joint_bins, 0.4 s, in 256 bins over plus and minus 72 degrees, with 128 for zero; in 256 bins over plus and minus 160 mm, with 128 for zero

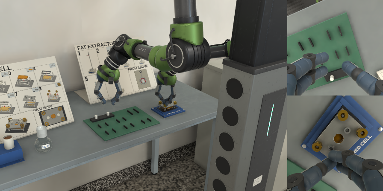R joints -33 -12 86 13 -36 161, 367 -17 59, 0 0 -100, -71 -70 0, 0, tips 0 -6 144, 12 -1 142, -12 9 147. L joints 0 -20 107 -38 -70 -109, 361 286 139, 0 0 -100, 45 89 0, 20, tips 0 19 145, 12 -18 147, -12 -18 147. Torso joints 803. Base. Camera -678 854 681, 75 -53 -40, -57 -82 2

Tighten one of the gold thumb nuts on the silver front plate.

131 129 129 142 122 105 31 128 102 140 128 147 135 128 152 137 128 128 128 128 128 128 39 128 128 128 128 128 128 128 128 128 128 128 128 128
